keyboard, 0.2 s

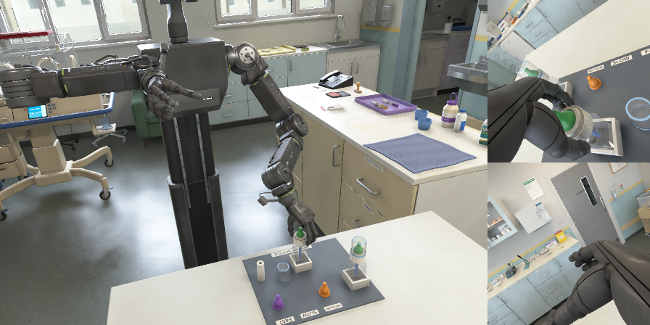R -140 187 698, 86 29 -42, -42 -7 -90, 81, tips 13 -10 103, 18 89 104, 3 90 105, -11 90 102, -24 88 86. L 127 665 815, 0 100 0, -74 0 68, 49, tips 13 -8 105, 20 -70 105, 5 -70 105, -9 -34 56, -18 -33 50. Base. Camera 780, -3 44 90, 100 7 0

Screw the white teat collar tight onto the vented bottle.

L> d1 x2 thumb 0 -4 0 index 0 3 0 middle 0 3 0
